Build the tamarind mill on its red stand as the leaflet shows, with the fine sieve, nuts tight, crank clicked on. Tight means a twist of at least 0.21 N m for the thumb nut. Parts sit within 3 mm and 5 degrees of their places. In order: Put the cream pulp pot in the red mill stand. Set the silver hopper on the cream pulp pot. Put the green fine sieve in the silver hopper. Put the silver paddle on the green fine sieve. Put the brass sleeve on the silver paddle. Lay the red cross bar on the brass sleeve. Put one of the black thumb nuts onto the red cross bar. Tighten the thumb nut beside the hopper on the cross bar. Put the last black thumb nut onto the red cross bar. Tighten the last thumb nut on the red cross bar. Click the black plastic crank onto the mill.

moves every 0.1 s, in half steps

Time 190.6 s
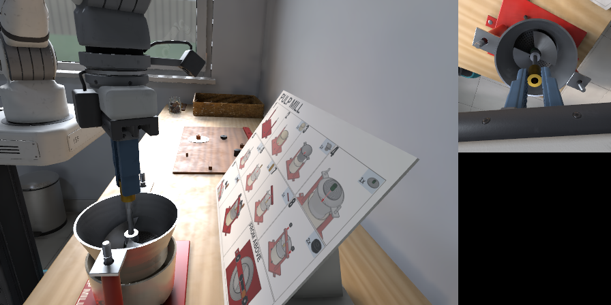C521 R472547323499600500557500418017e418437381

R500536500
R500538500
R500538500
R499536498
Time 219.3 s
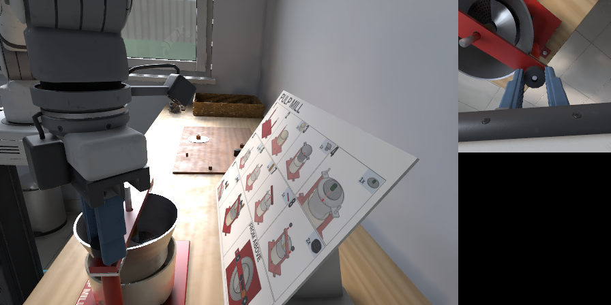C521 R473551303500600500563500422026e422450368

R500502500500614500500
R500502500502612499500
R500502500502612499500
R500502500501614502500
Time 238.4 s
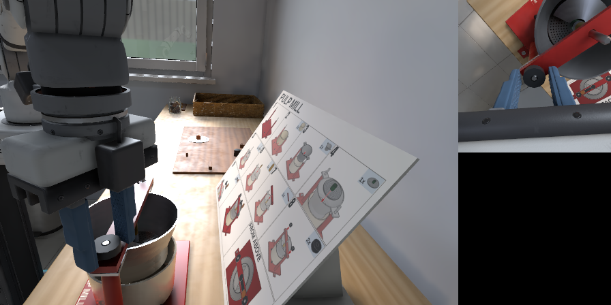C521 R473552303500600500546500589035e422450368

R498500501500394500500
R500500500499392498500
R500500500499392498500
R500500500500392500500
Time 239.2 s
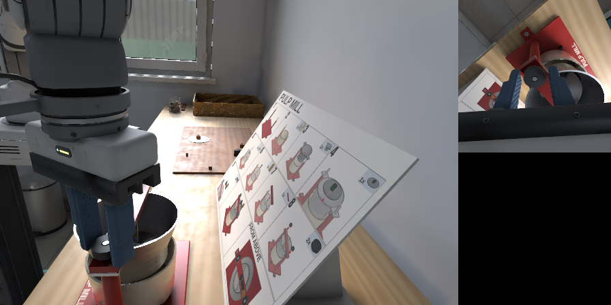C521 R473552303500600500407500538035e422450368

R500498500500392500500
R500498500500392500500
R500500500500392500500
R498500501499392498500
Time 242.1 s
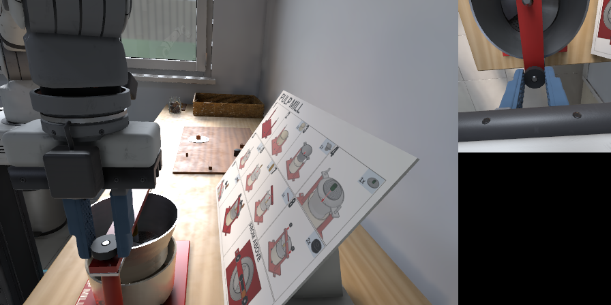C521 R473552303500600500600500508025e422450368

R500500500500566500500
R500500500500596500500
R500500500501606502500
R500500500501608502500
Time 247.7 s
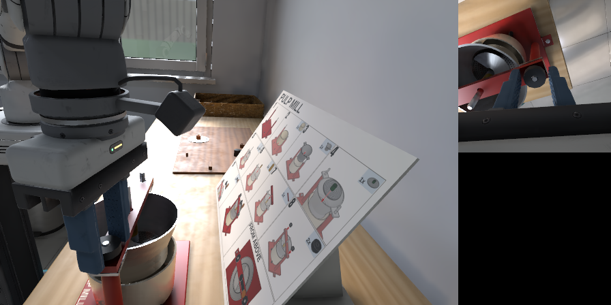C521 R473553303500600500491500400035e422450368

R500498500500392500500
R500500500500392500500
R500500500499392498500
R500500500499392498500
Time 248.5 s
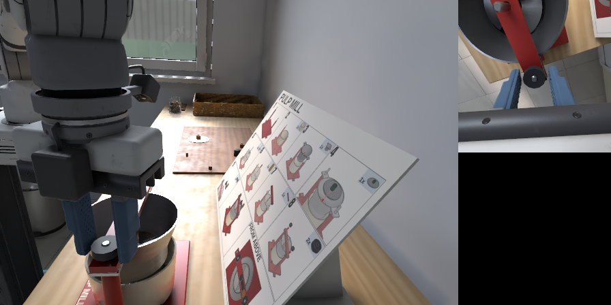C521 R473553303500600500600500490035e422450368

R500500500499436498500
R498500501500474500500
hold
hold
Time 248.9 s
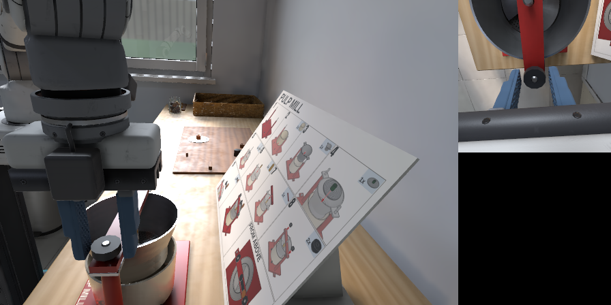C521 R473553303500600500599500510035e422450368

R500498500500502500465
hold
hold
hold
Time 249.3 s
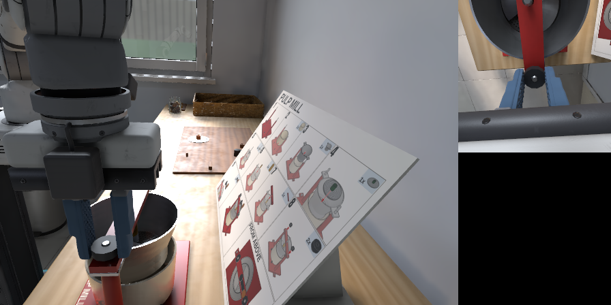C521 R473552303500600500600500510025e422450368

R500500500500506500500
R500500500500540500500
R500500500500578500500
R500500500500600500500
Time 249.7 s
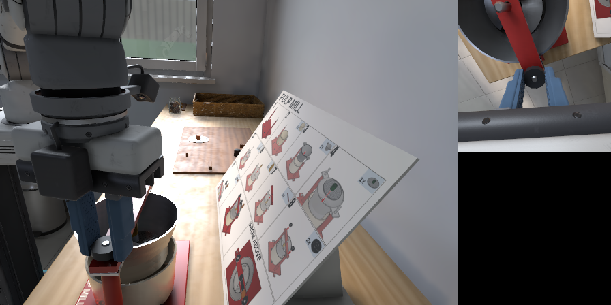C521 R473552303500600500596500473025e422450368

R500500500500602500500
R500500500501602502500
R500500500501602502500
R500500500501602502500
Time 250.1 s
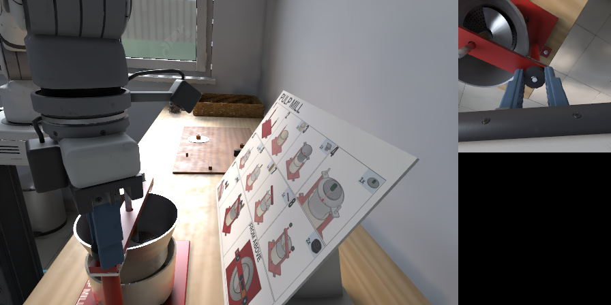C521 R473552303500600500552499415025e422450368

R500500500501602502500
R498500501501602502500
R498500501503604501500
R498500501503604501500
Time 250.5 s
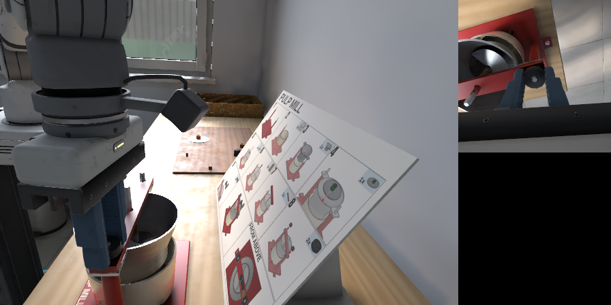C521 R473553302500600499490499401025e422450368

R498500501503602501500
R498500501503602501500
R498500501503602501500
R498500501503602501500
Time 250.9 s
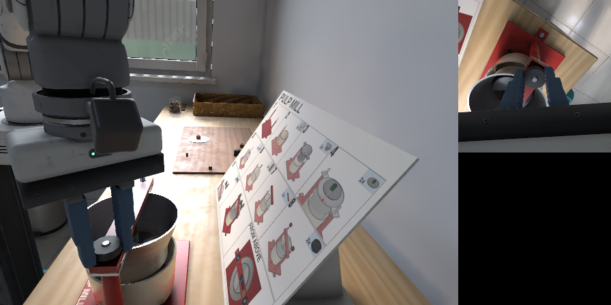C521 R473553302500600499419499441025e422450368

R499500503502600499500
R499500503502584499500
R499500503502566499500
R499500503502558499500
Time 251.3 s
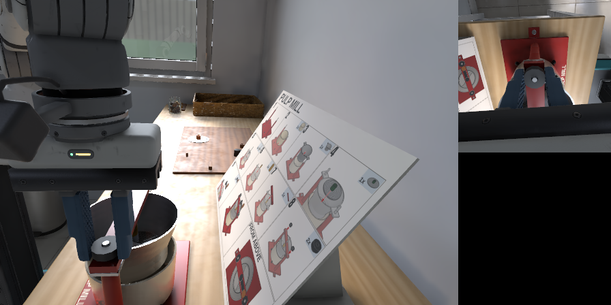C521 R473553302500600499400499493025e422450368

R501500502502558499500
R501500502502558499500
R501500502502554499500
R501500502502536499500
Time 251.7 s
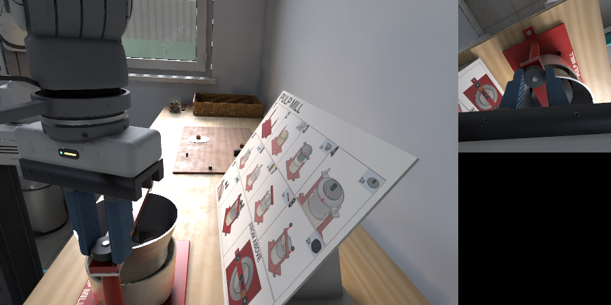C521 R473553303500600500404500529026e422450368

hold
R500500500500506500500
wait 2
R500500500500502500513
hold
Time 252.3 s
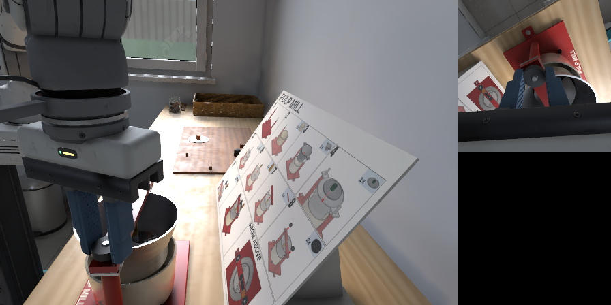C521 R473553303500600500405500532026e422450368

hold
hold
R500494500
R501474502
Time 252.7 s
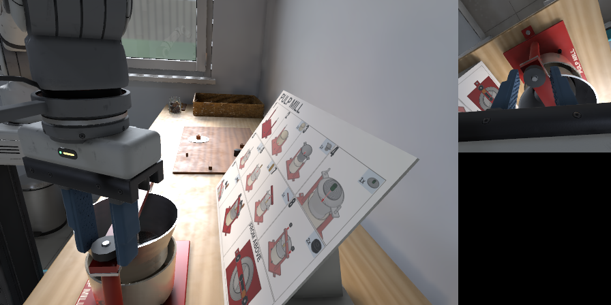C521 R473552303500600500405500532039e422450368

R503452510500498500500
R513444541500490500500
R522450573500482500500
R528464595500478500500
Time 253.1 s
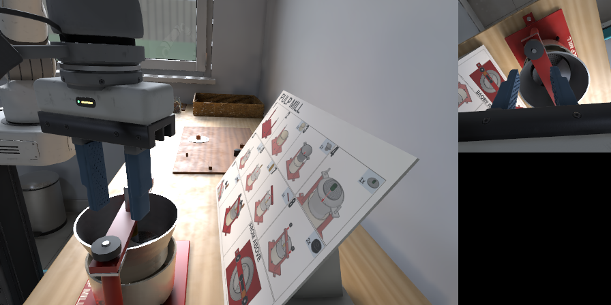C521 R476542310500600500403500526039e420443375

R531478603500478500503
R530492605500478500500
R529498608500478500500
R529504608500478500500
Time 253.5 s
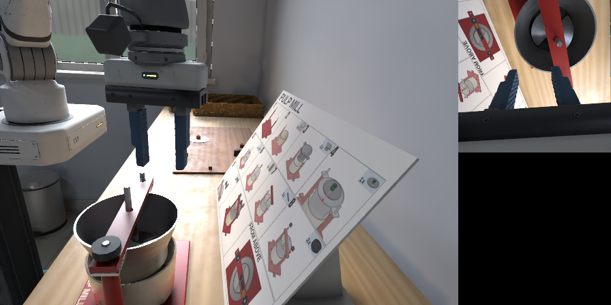C521 R482540332500600499401500510042e421435387

R527508607503478501500
R526514606503478501500
R527516605500478500500
R527522605500478500500
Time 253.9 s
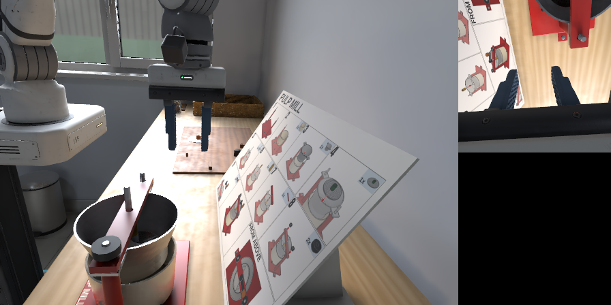C521 R488542355500600499400500494042e423431398

R527524605502478499500
R528528602502478499500
R528530602500478500503
R530532601500478500500
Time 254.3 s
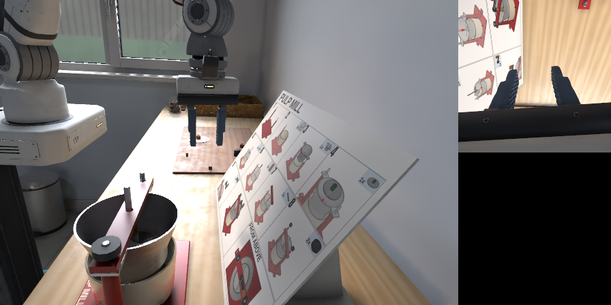C521 R494548377500600499403500478042e427431406

R533534599502478499500
R535534598503478501500
R539536598500478500500
R541536597500478500500
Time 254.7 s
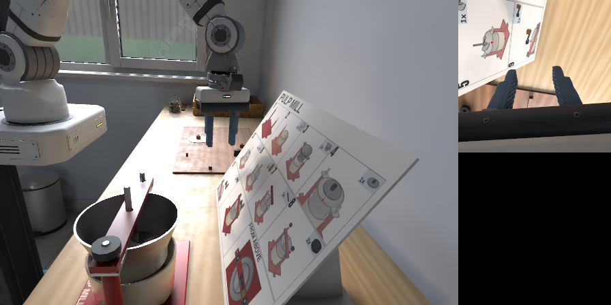C521 R501555398500600499407500462045e434434415

R543536596502478499500
R548536593502478499500
R550536591502478499500
R553534589500478500500
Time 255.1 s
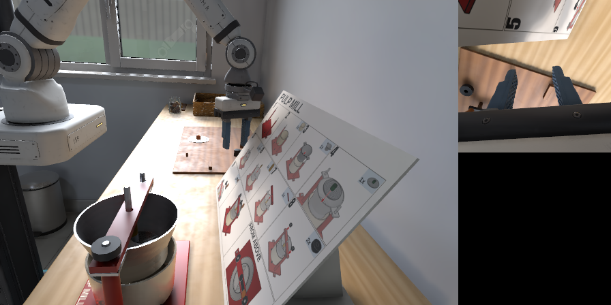C521 R511563417500600500415500448045e443441424

R555532588500480500503
R559532588502478499500
R561532587502478499500
R562528584502478499500
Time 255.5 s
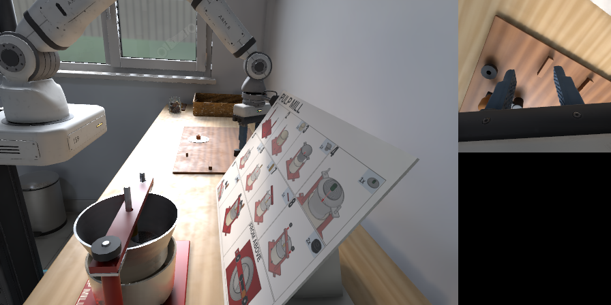C521 R523570436500600500424500435048e452451433

R561526580502480499500
R552520564501482497500
R539514547499488498500
R520506525500494500500
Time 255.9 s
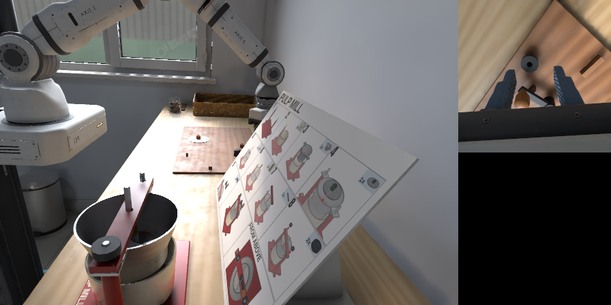C521 R534575450500600500433500426048e459461441

hold
hold
hold
hold
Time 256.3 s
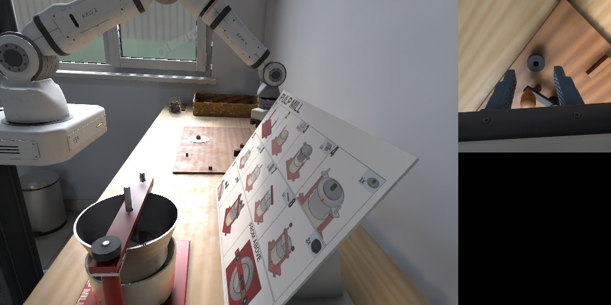C521 R535575451500600500433500426048e459462441

R499514498
R498528497500502500496
R499538498
R501536497500500500492
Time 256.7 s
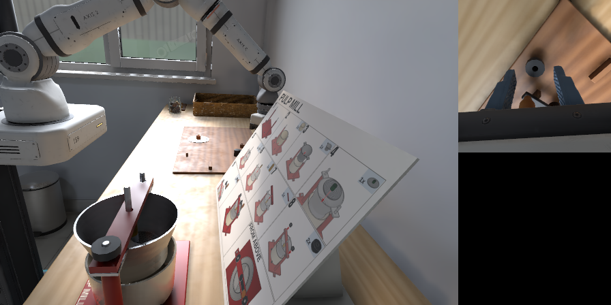C521 R535580451499600500433500426046e461465441

R499532498
R499526498
R500514500
hold
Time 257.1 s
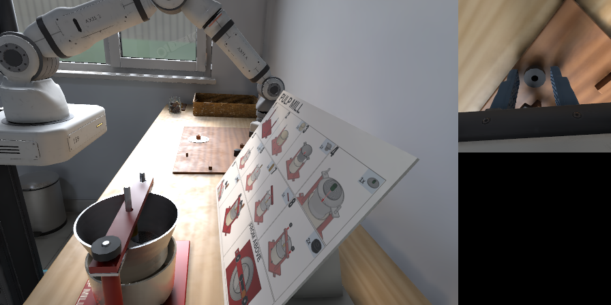C521 R535585450499600500433500426040e462468441

R500500500
R498500501499500498460
hold
hold
